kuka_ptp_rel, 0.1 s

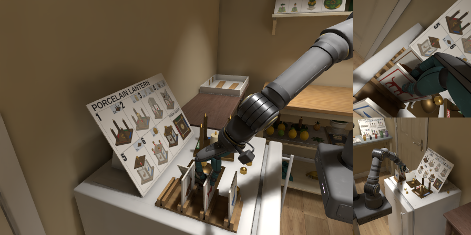R joints -38 25 5 100 -42 36 72, 461 293 90, -7 1 -100, 100 0 -7, 0, tips 13 33 105, 17 46 106, 4 46 105. Torso joints 541. Base. Camera 344 728 459, 39 -83 -40, -91 -41 -3

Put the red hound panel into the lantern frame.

PTP_REL {A1 0.44, A2 -0.95, A3 0.53, A4 -0.52, A5 1.06, A6 1.22, A7 -1.41}
GRIP(0.6)
